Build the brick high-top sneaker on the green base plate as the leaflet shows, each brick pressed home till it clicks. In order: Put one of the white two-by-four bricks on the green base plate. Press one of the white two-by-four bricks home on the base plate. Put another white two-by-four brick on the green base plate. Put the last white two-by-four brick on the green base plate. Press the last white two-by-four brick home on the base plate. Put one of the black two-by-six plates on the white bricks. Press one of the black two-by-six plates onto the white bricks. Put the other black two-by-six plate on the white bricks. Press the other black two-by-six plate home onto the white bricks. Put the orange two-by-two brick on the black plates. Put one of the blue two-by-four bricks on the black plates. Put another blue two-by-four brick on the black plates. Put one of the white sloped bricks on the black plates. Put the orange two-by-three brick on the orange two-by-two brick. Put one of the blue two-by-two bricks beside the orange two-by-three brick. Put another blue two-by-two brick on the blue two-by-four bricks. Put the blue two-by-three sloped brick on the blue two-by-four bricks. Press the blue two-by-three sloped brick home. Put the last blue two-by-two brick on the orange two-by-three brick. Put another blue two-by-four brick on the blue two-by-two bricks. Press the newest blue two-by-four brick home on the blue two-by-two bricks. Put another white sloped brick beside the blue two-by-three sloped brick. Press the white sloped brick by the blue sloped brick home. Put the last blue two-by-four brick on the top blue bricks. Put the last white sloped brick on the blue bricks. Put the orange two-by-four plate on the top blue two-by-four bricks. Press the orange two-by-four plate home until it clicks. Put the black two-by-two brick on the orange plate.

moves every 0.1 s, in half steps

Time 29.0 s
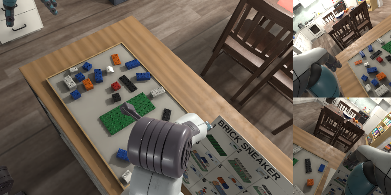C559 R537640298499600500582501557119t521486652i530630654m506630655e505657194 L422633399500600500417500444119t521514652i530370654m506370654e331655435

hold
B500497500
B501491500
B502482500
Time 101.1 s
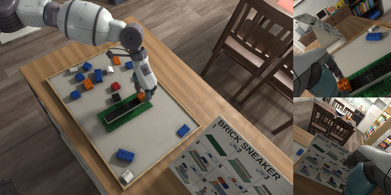C559 R554623246499600500582501557119t521486652i530630654m506630655e505648154 L520697368502600497439504579012t522465653i524419654m509445579e395638408

L502506501500496500500
hold
L500504500500502500500
L499506502500508500500t504477493
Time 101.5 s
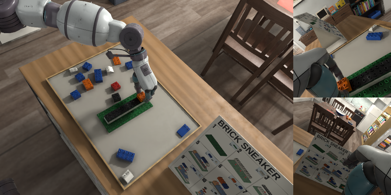C559 R553623246499600500582501557119t521486652i530630654m506630655e505648154 L520697368502600497439504579012t522465652i524419654m509445579e395638408

L499510502500504500500
L500514500500498500500
L500520500
L500526500
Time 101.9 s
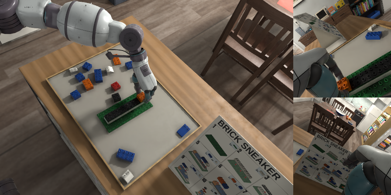C559 R553623246499600500582501557119t521486652i530630654m506630655e505648154 L520699368503600497439504579012t522464652i524419654m509445579e396639408

L500522500
Lt502477493
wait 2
L502516501t501488497i501512497e501496498
L502512501t501500500i500501500e501494498
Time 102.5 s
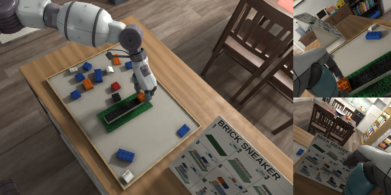C559 R553623246499600500582501557119t521486652i530630654m506630655e505648154 L520698368503600497439504579012t522464652i523419654m509445579e396639408

L502510501t500501500i500499500
L502506501
L500500500t500500499
L498492499t500501500i500499500
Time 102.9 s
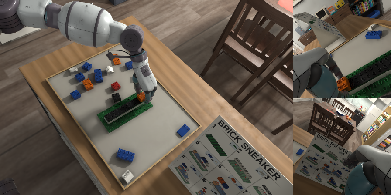C559 R554623246499600500582501557119t521486652i530630654m506630655e505648154 L520699368502600497439504579015t522467652i523417654m509445579e396638408

L500470500t500504500i500497500
L501452503t500502500i500498500
L503462517500508500500t500504500i499496500m500501503
L507486539500518500500t500503501m500500507
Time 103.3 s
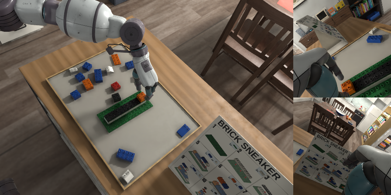C559 R553623246499600500582501557119t521486652i530630654m506630655e505648154 L520692369503600497441504580020t521470652i523414654m509445579e396636407

L515504573500532500500t500503501i499497500m500500507e544520479
L519510600502542501500m500500508e571522464
L519518600502544501500t500501500m500500507e579526452
L517526585501540503500m500500503e587528441
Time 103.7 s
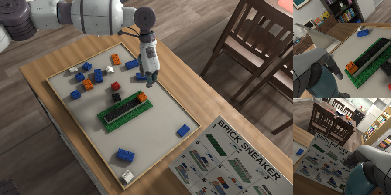C559 R554623246499600500582501557119t521486652i530630654m506630655e505648154 L524694387502600496465505593024t521473653i522411655m509446589e408642401

L514526572502534501500m500500503e590522436
L512524557503526502500m500500502
L507518539503518502500
L502512518
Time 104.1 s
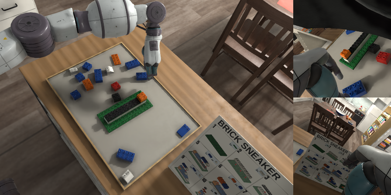C559 R554623246499600500582501557119t521486652i530630654m506630655e505648154 L526698400501600495484505599024t521473653i522411655m509446592e424646388

Lm500500501
hold
L500500500
L497506501
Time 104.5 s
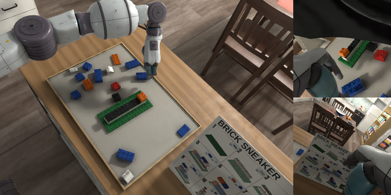C559 R553623246499600500582501557119t521486652i530630654m506630655e505648154 L526699401501600496485504599024t521473653i522411655m509446593e426646387

L486520500502504501500
L477532501502506501500t500498500i500502500
L483532500t500495500i500504500
L494522501
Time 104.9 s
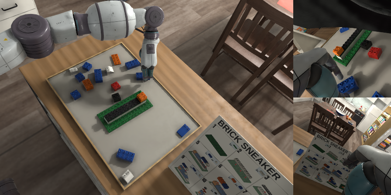C559 R554623246499600500582501557119t521486652i530630654m506630655e505648154 L523704401500600497487503599022t521471653i522412655m509446593e421649391

L501512498t500496500i500504500
L501504498t500497500i500504500
Lt500497500i501504500
Lt500496500i501504500
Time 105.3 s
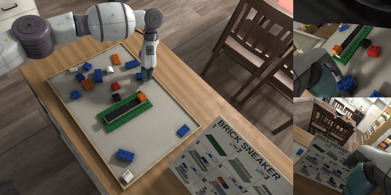C559 R554623246499600500582501557119t521486652i530630654m506630655e505648154 L523706401500600497487503599015t521467653i523417655m509446593e421650391

Lt500499500i500501500
Lt501490497i501511497m500500498
L500496500t502481494i503520494m500501496
L500484500t502476492i504524492
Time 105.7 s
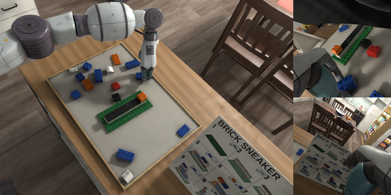C559 R554623246499600500582501557119t521486652i530630654m506630655e505648154 L523706401500600497487503599012t522465653i523419654m509446591e421649391

L499474497t502477493m500500496
L494472484500494500500t502477493i504524492m500500496e475478522
L489474466500488500500m500500496
L481468446500478500500m500500496
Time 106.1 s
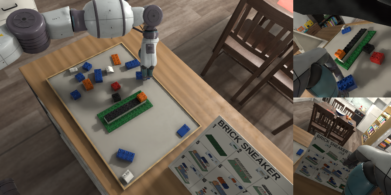C559 R554623246499600500582501557119t521486652i530630654m506630655e505648154 L522700397500600497483503599011t521465652i524419654m509446586e416646395

L475462427498472499500
L468456408499466497500m500500496e406466559
L463458395497460498500e403462553
L462470389497458498500t504477493m500500497e416464542
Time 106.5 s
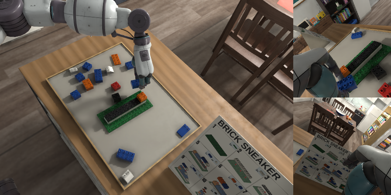C559 R554623246499600500582501557119t521486652i530630654m506630655e505648154 L516692379501600499460501592011t521465652i524419654m509446581e398639407

L463486395497460498500m500499498e428468531
L473498416497470498500e452472518
L482502444497480498500
L490518472496488499500m500499499
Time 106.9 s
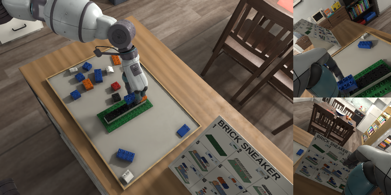C559 R553623246499600500582501557119t521486652i530630654m506630655e505647154 L510690361502600499440502580012t522465653i524419654m509445580e387632411

L498538492
L503540502
L503530502
L500514500
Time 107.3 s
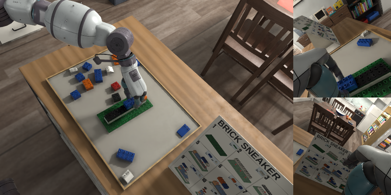C559 R554623246499600500582501557119t521486652i530630654m506630655e505648154 L510697360502600497438503579012t522465652i524419654m509444579e387636411

hold
L500508500
hold
hold
L500504500t504475493i503524492
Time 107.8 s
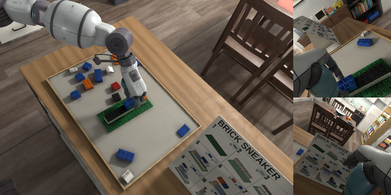C559 R553623246499600500582501557119t521486652i530630654m506630655e505647154 L510697360502600497438504579012t522465652i524419654m509444579e387636411

L500500500
L503498502500498500500
L505498506500496500500e504490498
L505502506
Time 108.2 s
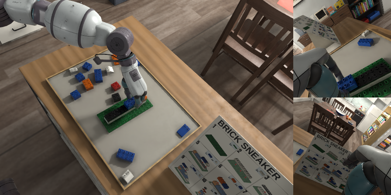C559 R554623246499600500582501557119t521486652i530630654m506630655e505648154 L510697361502600497437503578012t522465653i523419654m509444579e387635411

L503506502
L501506498500496500500
L501506498500494500500
L500506500500500500500
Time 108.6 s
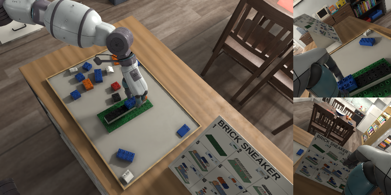C559 R553623246499600500582501557119t521486652i530630654m506630655e505648154 L511697361502600497435503576012t522465653i523419654m509444579e387635411

L499508502500508500500
L499512502
L500518500500500500500
L499524502500496500500
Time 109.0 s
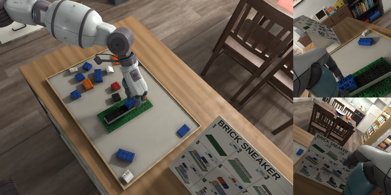C559 R553623246499600500582501557119t521486652i530630654m506630655e505648154 L511697361503600497437504578012t522465653i523419654m509444579e387636411

L498528503
L500530500t502476492i504525492
L501530498
hold
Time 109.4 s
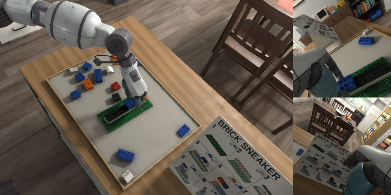C559 R553623246499600500582501557119t521486652i530630654m506630655e505648154 L511698361503600497436504577012t521464652i523419654m509444579e387637412

L502526501
hold
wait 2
L500520500t502485496i503515496
L500514500t500497500i500503500
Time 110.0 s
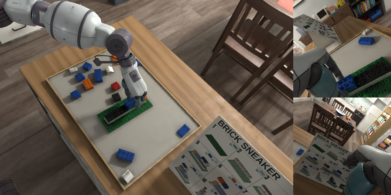C559 R553623246499600500582501557119t521486652i530630654m506630655e505648154 L511698361503600497436504577013t521465652i523419654m509444579e387637412

L502512501t500501500i500499500e501494498
L500508500e501492498
L500500500t500501500e500498500
L498492499i500499500
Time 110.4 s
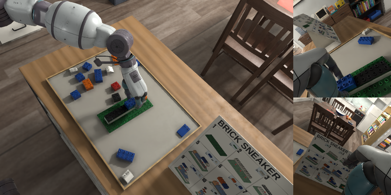C559 R554623246499600500582501557119t521486652i530630654m506630655e505648154 L511699361502600497437504577016t520467653i523417654m509444579e387636411

L500470500t500504500i499497500
L501452498500502500500t501501500i500499500
L499460484500508500500t500504500i499496500m500501502
L499480466500518500500t501503500m500501507e518492491
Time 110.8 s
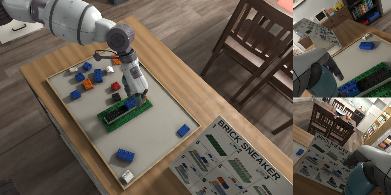C559 R553623246499600500582501557119t521486652i530630654m506630655e505648154 L510691359503600497440504580020t521470653i522414654m509445580e388634411

L501492435502532501500t501504500i500497500m500502509e542498481
L502494409502546501500i500498500m500501509e557506473
L499498388500556500500m500500507e573514465
L496508381499560502500e583522457
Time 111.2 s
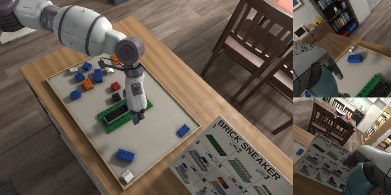C559 R554623246499600500582501557119t521486652i530630654m506630655e505648154 L510691339502600497471503596024t522473653i522411655m509446591e399635406

L500512379499562502500e589522447
L499524381501562503500m500500502e592524439
L499532388501558503500e587522436
L497534401501550503500e575522440
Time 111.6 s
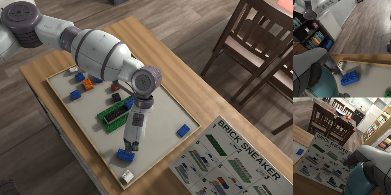C559 R554623246499600500582501557119t521486652i530630654m506630655e505648154 L510696315500600497514503599024t522473653i522411655m509446593e417639394

L499526427500536500500e557520452
L499520456500522500500e536516469
L499508480500510500500e518506484
Le506502495
